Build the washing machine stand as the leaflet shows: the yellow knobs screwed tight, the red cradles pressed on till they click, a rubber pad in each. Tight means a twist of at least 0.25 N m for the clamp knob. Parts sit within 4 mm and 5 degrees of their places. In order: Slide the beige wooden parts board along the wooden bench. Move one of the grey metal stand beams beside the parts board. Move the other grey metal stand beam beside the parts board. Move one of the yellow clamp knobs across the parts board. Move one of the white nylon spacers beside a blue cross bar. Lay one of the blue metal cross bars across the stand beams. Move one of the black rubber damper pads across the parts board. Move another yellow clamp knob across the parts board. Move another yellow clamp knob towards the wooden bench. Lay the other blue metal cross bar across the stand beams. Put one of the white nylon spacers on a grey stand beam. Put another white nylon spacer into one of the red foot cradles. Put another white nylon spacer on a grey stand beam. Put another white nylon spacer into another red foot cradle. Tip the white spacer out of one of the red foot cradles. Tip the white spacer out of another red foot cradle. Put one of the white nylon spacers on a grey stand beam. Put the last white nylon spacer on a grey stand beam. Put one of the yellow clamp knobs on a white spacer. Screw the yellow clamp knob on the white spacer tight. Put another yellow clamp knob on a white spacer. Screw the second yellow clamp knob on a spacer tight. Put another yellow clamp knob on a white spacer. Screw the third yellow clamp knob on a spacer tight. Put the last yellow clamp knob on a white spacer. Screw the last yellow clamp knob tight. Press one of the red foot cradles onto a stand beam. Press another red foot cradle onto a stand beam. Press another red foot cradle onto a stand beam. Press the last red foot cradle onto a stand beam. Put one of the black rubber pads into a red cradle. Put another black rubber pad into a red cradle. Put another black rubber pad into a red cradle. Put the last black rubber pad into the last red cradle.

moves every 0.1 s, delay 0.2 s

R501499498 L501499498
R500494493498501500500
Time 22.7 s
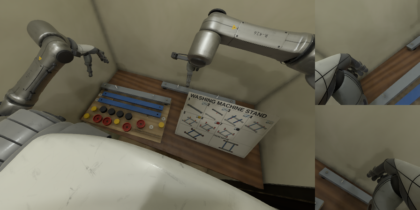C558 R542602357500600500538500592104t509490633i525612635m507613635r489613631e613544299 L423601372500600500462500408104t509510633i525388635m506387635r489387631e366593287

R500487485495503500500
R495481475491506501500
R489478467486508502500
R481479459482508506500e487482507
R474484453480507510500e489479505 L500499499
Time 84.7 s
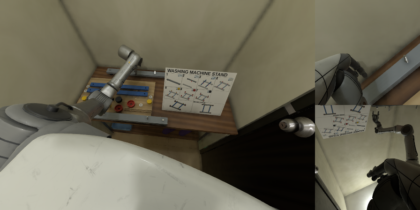C558 R571632212550418528441491580104t509490633i525612635m507613635r489613631e533604137 L464653429499600500479500402053t511497634i516403635m506453580r489457572e428618326

L521508442499516499500t502490500i500510500
L521508442499516499500t502491500i500505500
L521508441499515499500t501498500i500503500
L521508442499515500500t500499500
L520508442499515500500t500499500
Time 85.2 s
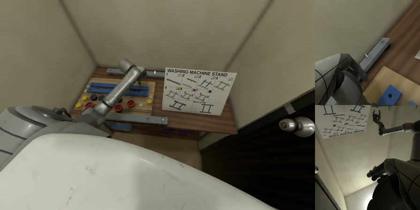C558 R571632213550418528441491580104t509490633i525612635m507613635r489613631e533604137 L474657400499600502454501411031t513482634i517417635m506453580r489457572e419629307

L520508444499515500500t501497500
L519507448498514499500t500496499i500506499m500500499r500500499
L516506456498512499500t500501500i500501500m501500500
L512504468499509500500t500500501m500500501
L508503479499506500500m500500501
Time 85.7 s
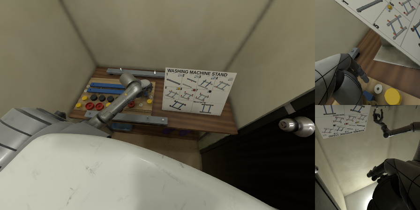C558 R571632213550418528441491580104t509490633i525612635m507613635r489613631e533604137 L484661372500600501433501426027t514479634i517421635m507453580r489457571e412633292

Lt500499500r500500501
L501501497
hold
hold
hold
hold
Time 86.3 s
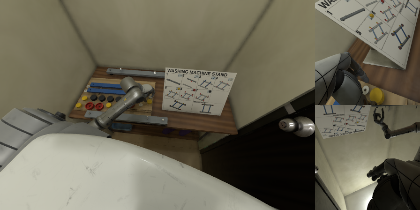C558 R571632213550418528441491580104t509490633i525612635m507613635r489613631e533604137 L487662365500600500428500431028t514480634i517419635m507453581r489457572e410634287

hold
L500500500
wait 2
L500509501
L500518502
L501521501
L501519500
L500515500
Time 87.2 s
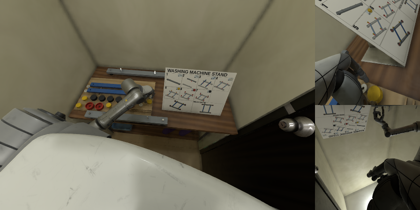C558 R571632213550418528441491580104t509490633i525612635m507613635r489613631e533604137 L486667366500600500428500431028t514480634i517419635m507453581r489457572e411634287

L500510500
L500505499
hold
hold
hold
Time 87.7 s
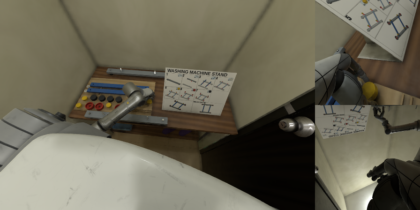C558 R571632213550418528441491580104t509490633i525612635m507613635r489613631e533604137 L487673366500600500428500431028t514480634i517419635m507453581r489457572e412635284

Lt501497500i500503500
Lt501493500i500507500
Lt502490500i500510500
Lt501496500i500505500
Lt500489497i501511497m500500498r500500498
L500500500t502473491i503527490m500500496r500500497
Lt504459483i506539482r500500497
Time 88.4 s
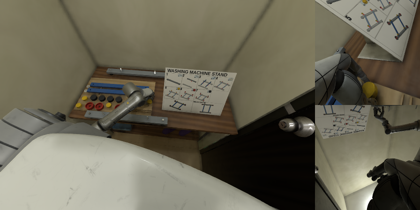C558 R571632213550418528441491580104t509490633i525612635m507613635r489613631e533604137 L487673366500600500428500431020t514475634i516424636m507453581r489457572e411635284

Lt505459483m500500497r500500497
L500495500t504458483i507539482m500500497r500500497
L500489500t505459483m500500497r500500497
L500478502t504459483m500500497r500500497
L499467505t504459483m500500497r500499497
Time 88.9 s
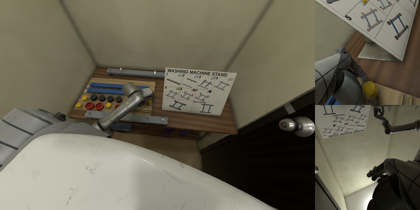C558 R571632213550418528441491580104t509490633i525612635m507613635r489613631e533604137 L487673366500600500428500431017t515473634i518427635m507453576r489457567e411635284

L495469519500502500500t504459483m500500497r500499497
L490484541500504500500t504459483m500500497r500499497
L486497557500505500500t505459483m500500497
L484503563500505500500t505459483m500499497r500499498
L483504564500505500500t505459483
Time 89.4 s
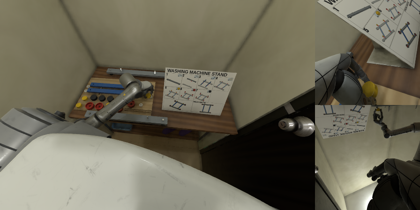C558 R571632213550418528441491580104t509490633i525612635m507613635r489613631e533604138 L484661374500600501426500433017t515473634i518427635m507453571r489455562e409631295

L483504563500504500500t505459483m500499499r500498499e511479543
L486507556501504500500t505459483
L489513545501503500500t505459483
L492517530501502500500t505459483
L496517514t505459483
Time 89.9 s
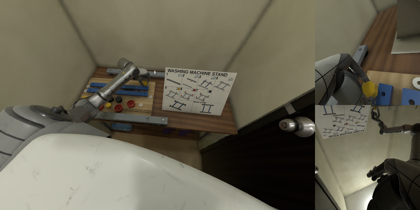C558 R571632212550418528441491580104t509490633i525612635m507613635r489613631e533604137 L477664405500600499421499439017t515472634i518427635m507452568r489453560e413619317

L499515503t505459483
L500511498t505459483
L500507498t505459483
L500503499501500500500t505459483
Lt505459483
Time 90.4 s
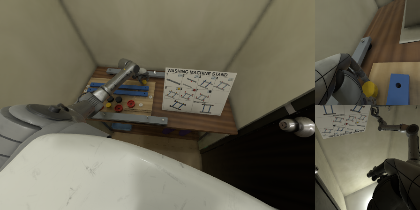C558 R571632212550418528441491580104t509490633i525612635m507613635r489613631e533604137 L474672414500600500420500441017t515472634i518427635m507452568r489453560e417618322

Lt505459483
Lt505459483
Lt505459483
Lt505459483
L501498498t505459483
Lt505459483
Lt505459483
Lt505459483
Lt505459483
Lt504468488i504531488
L500499499t501489497i501511497
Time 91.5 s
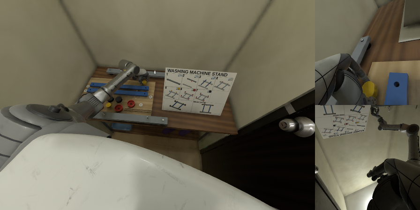C558 R571632212550418528441491580104t509490633i525612635m507613635r489613631e533604137 L474673413500600500420500441017t515472634i518427635m507452568r489453560e417618321

Lt500501500i497500500
Li492498500
L500497499t500501500
L500493499i499500500
L501489499t500502500i499498500
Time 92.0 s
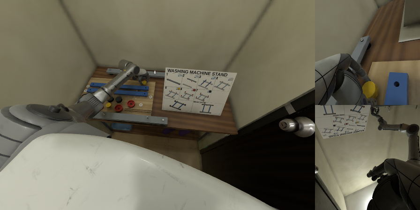C558 R571632212550418528441491580104t509490633i525612635m507613635r489613631e533604137 L474673413500600500420500441021t514475634i519425636m507452568r489453560e417618321

L501481499i499497499
L501473499i499497499
L500464499t500502500m500501504r500502504
L500459498i499500500m500502507r500501505
L500464498t500501500i499501501m500502508r500501506
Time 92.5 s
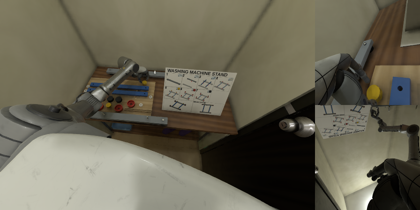C558 R571632212550418528441491580104t509490633i525612635m507613635r489613631e533604137 L474666413500600501420500441024t514477634i518422635m507452568r489453560e415616322

L500474499m500500507r500501506
L501486499t500499500m500499505r500501505
Lr500502504
Li499500500m500500502r500501502
hold
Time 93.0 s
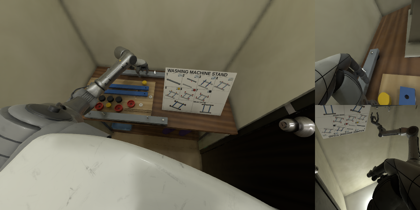C558 R571632213550418528441491580104t509490633i525612635m507613635r489613631e533604137 L474651413500600501420500441025t514478634i517422636m507453578r489456569e412612325

hold
Lt500503501i500495501
Lt498513502i500484502
Lt496524501i500477500
Lt495527498i500474497
Lt497520497i500482497
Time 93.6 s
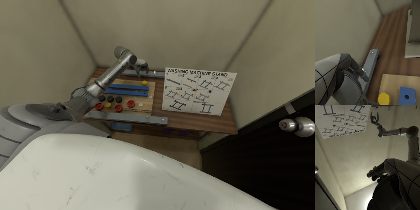C558 R571632212550418528441491580104t509490633i525612635m507613635r489613631e533604137 L474651413500600500420500441038t513485635i516410638m507453580r489457571e412612325

hold
hold
hold
L504502490500501500500t501496501i501502501
L508506480500502500500t501492501i500505501
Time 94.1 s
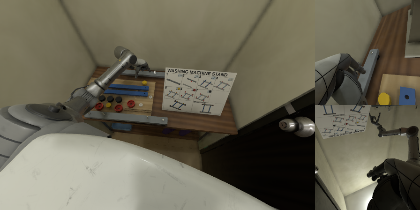C558 R571632212550418528441491580104t509490633i525612635m507613635r489613631e533604137 L474651413500600500420500441073t509510633i516388634m507453580r489457571e412612325

L512510468500503500500t502489501i500508501
L515513460500504500500t502489500i500509500
L518516453500505500500t502490499i500505499
L520517450500506500500t502490495i500504498
L519516453500505500500t502490493i500505499
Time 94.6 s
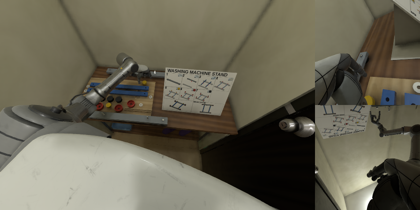C558 R571632212550418528441491580104t509490633i525612635m507613635r489613631e533604137 L480656400500600501417500445054t511497634i516400637m507453580r489457571e409617318

L516514460499504500500t503491490i500508496
L513511470499503500500t502491492i500509493e502512482
L508507479500503500500t502492495i500510490
L504504489t500499499i500509492
L502501496t500502500
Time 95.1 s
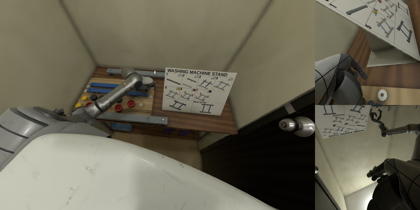C558 R571632213550418528441491580104t509490633i525612635m507613635r489613631e533604137 L488663380500600501413500451032t515481623i516412630m507453580r489457571e408625305

Li500504498
Li501504500
Lt500498500
Lt501496500
Lt501496500
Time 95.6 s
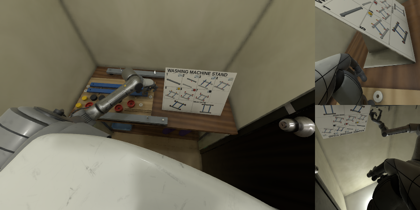C558 R571632213550418528441491580104t509490633i525612635m507613635r489613631e533604137 L488664378500600501412500452028t514481622i517422624m507453580r489457571e408626304

L500499500
Li500502499
L500500500t500499500i499500500
hold
Li500499500
L501505499
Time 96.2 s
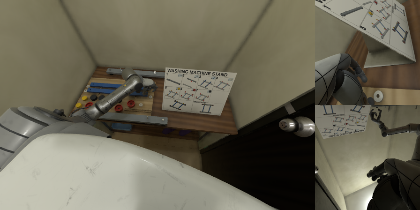C558 R571632213550418528441491580104t509490633i525612635m507613635r489613631e533604137 L488664378500600501412500452023t515477622i517423624m507453580r489457571e408626304

L501516500499500500500
L500525500
L500527500
L500523499
L500517499
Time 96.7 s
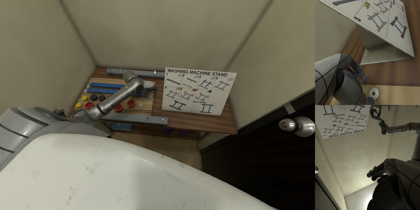C558 R571632213550418528441491580104t509490633i525612635m507613635r489613631e533604137 L488672379500600500412500452022t515476622i517423623m507453580r489457571e409627303

L500509499
hold
L500502499
Li500499501
hold
Lt501497500i500502501
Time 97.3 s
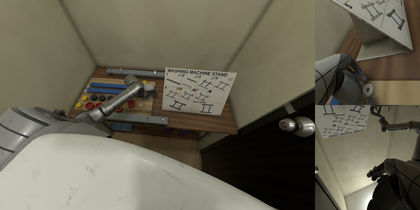C558 R571632213550418528441491580104t509490633i525612635m507613635r489613631e533604137 L488677379500600500412500452023t515477622i517423623m507453580r489457571e411628302

Lt501495500i500504501
hold
Lt501495500i501505500
Lt501496500
Lt501496500i501505500
Lt501496500
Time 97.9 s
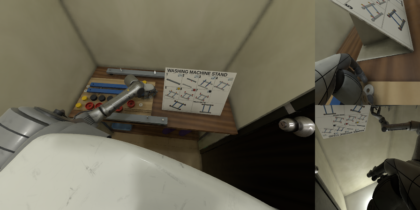C558 R571632213550418528441491580104t509490633i525612635m507613635r489613631e533604137 L488677379500600500412501452016t516471622i517425623m507453580r489457571e411629301

Lt501496500
Lt501495500i501505500
Lt501495500
Lt501495500i501506500
Lt501496500
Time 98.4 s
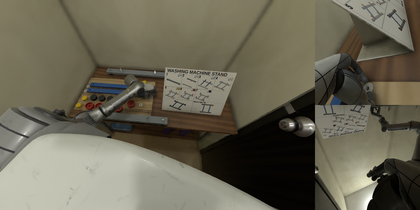C558 R571632213550418528441491580104t509490633i525612635m507613635r489613631e533604137 L488677379500600500412501452009t517465622i517426624m507453580r489457571e411629301

Lt500499500i500501499
Lt500498499i500504498m500500499
Lt500496498i501507497m500500496r500500497
Lt500496499
L499500498t500497499i501506499m500500496r500500497
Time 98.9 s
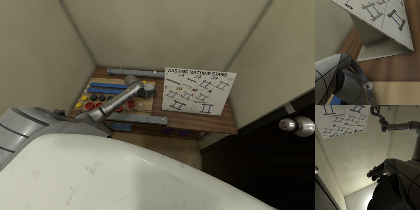C558 R571632213550418528441491580104t509490633i525612635m507613635r489613631e533604137 L488677379500600500412501452007t518462622i517425623m507453579r489457571e411629301

L499496498t500497499m500500497r500500497
L499492499t500496499m500500497r500500497
L499488500t500496499m500500497r500500497
L499481501t500497499i500503499r500499498
L497472503t500497499m500499499
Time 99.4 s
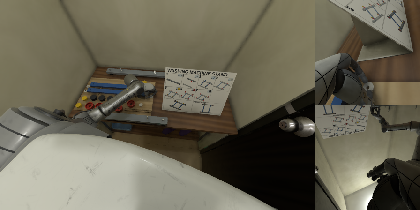C558 R571632213550418528441491580104t509490633i525612635m507613635r489613631e533604137 L488675379500600500412500452006t518462622i518427623m507453573r489457565e410628301

L487473513500503500500t500497499m500500501r500499500
L471484528500509500500t500497499m500500501e484477523
L459496540500514500500e484471530
L454502544500516500500t500496499r500500501e488469532
L453503545500515500500i500504499e495470534
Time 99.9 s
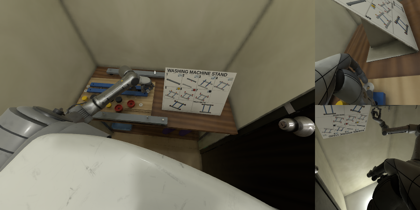C558 R571632213550418528441491580104t509490633i525612635m507613635r489613631e533604137 L480666387500600500409500459006t518462622i518427623m507453573r489455564e405622308

L453504544500514500500t500495498i501505499m500500499r500500499e504472535
L458507540500513500500t500495498m500499498r500499498
L467513532500511500500t500495498
L478516521500508501500t500495498m500499498r500499498
L490516509t500495498
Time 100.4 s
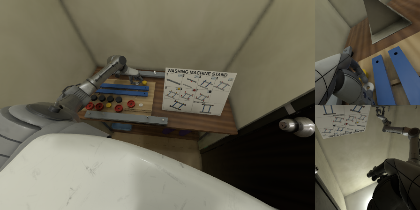C558 R571632212549418528441491580104t509490633i525612635m507613635r489613631e533604137 L457670409501600500401501484006t518462622i518427624m507452571r489455563e405608325

L497513501
L500511498
L500507498t500497499i500504498r500500501
Lt500497499i500504499m500501502r500501502
hold
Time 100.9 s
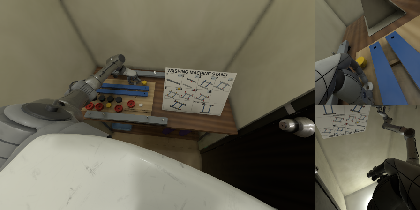C558 R571632212550418528441491580104t509490633i525612635m507613635r489613631e533604137 L453677413500600500401500489007t518462622i518427624m507452570r489454562e412605331

Lt500496499m500501502r500501502
Lt500495499
Lt500498499i500502500r500499500
Lt500500499i500499500m500500499r500500499
Lt500501500r500500499
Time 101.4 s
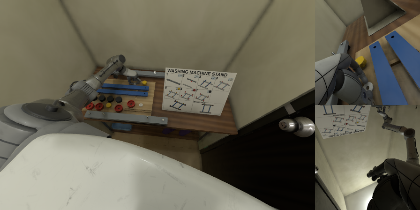C558 R571632213550418528441491580104t509490633i525612635m507613635r489613631e533604137 L453677413500600500401500489007t517463622i518428623m507453572r489455565e412606331

Lt500501500
Lt500502500i500498500
Lt500502500
Lt499506500i499494500m500500501
Lt498510500i498491500m500500504r500501504
Li498491501m500500506r500501506
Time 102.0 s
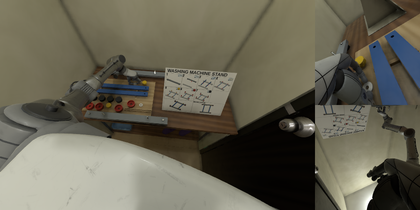C558 R571632212550418528441491580104t509490633i525612635m507613635r489613631e533604137 L453678413500600500401500489009t517465622i518426623m507453571r489455564e412606331

Lt499506500i499492501m500500506r500501506
L501497499m500500504
L501492499i500501501m500500503r500500502
L501483499i501505500
L500472499i501506500
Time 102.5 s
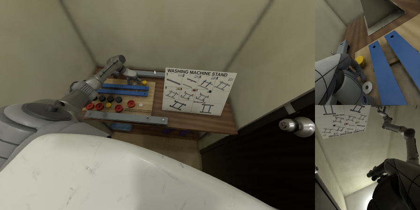C558 R571632212550418528441491580104t509490633i525612635m507613635r489613631e533604137 L453677413500600500401500489024t515475622i516417623m507453578r489456570e412606331

L500460499t500499500i500501500
L500451499t500495499i500504499m500500499r500500499
L500452499t500500501i500501500m499500500r500500501
L501463499t500498500i500503500r500501500
L501477499t500503501i500500501m500500501r500500501
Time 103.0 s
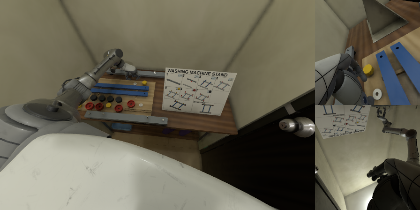C558 R571632212549418528441491580104t509490633i525612635m507613635r489613631e533604137 L453662413499600500401499489021t516474622i517422623m507453580r489456571e405602330

L501489499t500502500
hold
hold
hold
hold
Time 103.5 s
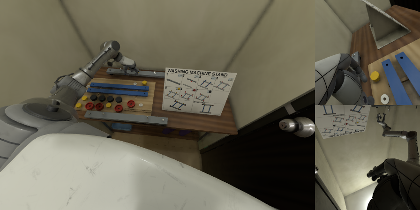C558 R571632212550418528441491580104t509490633i525612635m507613635r489613631e533604137 L453651412500600500401499489021t515475622i517423624m507453580r489456572e402598330

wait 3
Lt500501501i500499502
Lt498506506i500491508m499499512r500501505
Lt496518512i502478512m498490534r499499526
Lt494529510i505471509m499460550r498471553
Lt495526504i506479503m500444540r498441552
Li506489499m502453518r500440530
Lt499507498i503496499m502474502r502465507
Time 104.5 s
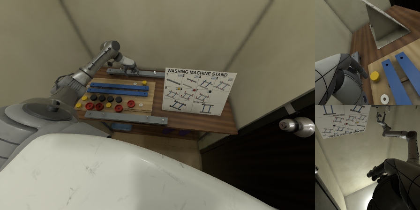C558 R571632212550418528441491580104t509490633i525612635m507613635r489613631e533604137 L453651412500600500401500489057t511493635i519400636m505441617r488454602e402598331

Li502497499m501486500r501483499
Lr500490499
hold
L498499496500496500500t501494501i500501500m500507500r500503499
L494500492500490500500t501491501i500504500m500511500r500509499
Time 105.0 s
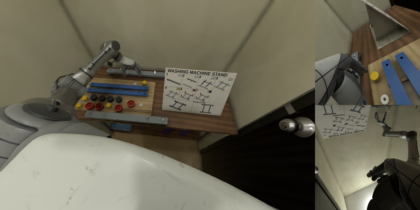C558 R571632212550418528441491580104t509490633i525612635m507613635r489613631e533604137 L453651412500600500401500489104t509510633i525390636m507388635r489390632e402598331

L487502487500483500500t502489501i500507500m500511500r500511500
L481504482501476500500t502489500i500505499m500510500r500510500
L477506479501470500500t502490500i500503498m500510500r500510500
L476506477501467499500t502490500i500504499m500510500r500510500
L476507477500466499500t502490500i500507499m500510500r500511500
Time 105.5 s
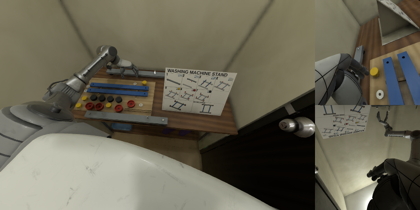C558 R571632212550418528441491580104t509490633i525612635m507613635r489613631e533604137 L448653408499600500406499467082t511497634i525399637m507400636r488399631e394602321

L475507477500466500500t502490500i500509500m500511500r500511500
L475507477500466500500t502491500i500510500m500506500r500510500
L475507477500466500500t500498500i500511500m500505500r500505500e502528456
L476508478500467501500t500498500i500511500m500504500r500503500
L478507479500469501500t500498500i500504500
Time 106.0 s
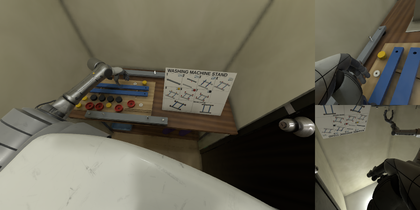C558 R571632212550418528441491580104t509490633i525612635m507613635r489613631e533604137 L435656397500600500441500419053t513482634i524410636m507416636r488416631e384611298

L481506483500474501500t500501500m500501500
L486505487500481501500t500493499i500504499m500503499
L492503493500489501500t500499500i500502500m499500500
L498502497499495501500t500496500i500502500m500501500
Lt500501500m500499500
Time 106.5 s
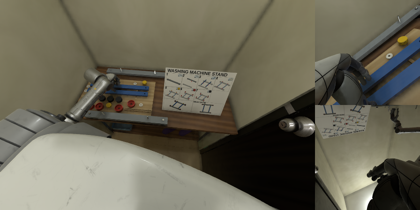C558 R571632213550418528441491580104t509490633i525612635m507613635r489613631e533604137 L424659388501600500486501401044t514480634i524419635m507420635r488419631e389622282

L501500499500500501500
Lt500501500
hold
L501505500
L501516501
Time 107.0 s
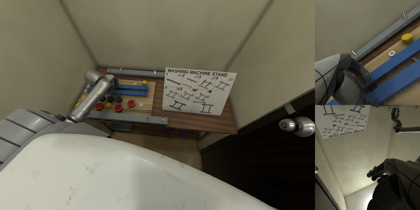C558 R571632213550418528441491580104t509490633i525612635m507613635r489613631e533604137 L423660387500600500491500400041t514478634i524421635m507421635r488419631e390623281

L501523501500500501500
L500524500
L500520499
L501515499
L501508499
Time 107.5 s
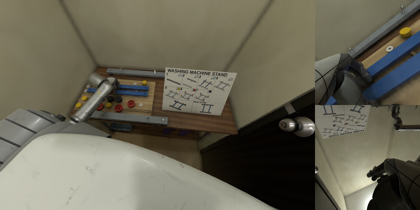C558 R571632213550418528441491580104t509490633i525612635m507613635r489613631e533604137 L423668388499600500491500400042t514478634i524421635m507420635r488419631e393626280

L501503499
hold
Lm500499501
hold
L501498500
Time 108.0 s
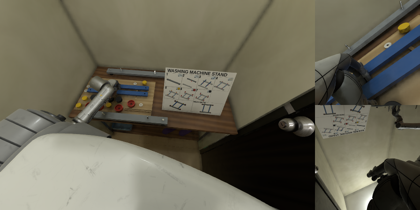C558 R571632213550418528441491580104t509490633i525612635m507613635r489613631e533604137 L423672388499600501491501400041t514478634i524421635m506421635r488419631e394627279

L501491500m500498501
L501482500
L500475500m500500499
L501474500m500501499
L501479500m500501500
L501487499
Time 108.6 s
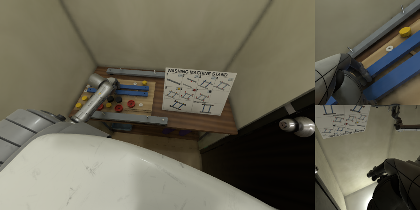C558 R571632213549418528441491580104t509490633i525612635m507613635r489613631e533604137 L423666387499600501491500400042t514478634i524421635m506420636r488419631e392625280

L501494499
hold
L501499500
hold
hold
hold
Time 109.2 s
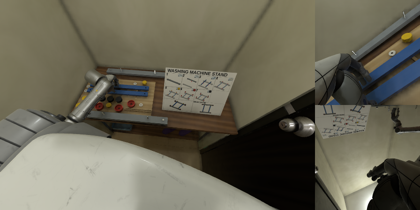C558 R571632213549418528441491580104t509490633i525612635m507613635r489613631e533604137 L423660388499600500491500400042t514478634i524421635m506420636r488419631e390624281

L501500501
hold
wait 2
L501510499
L501520498
L501525498
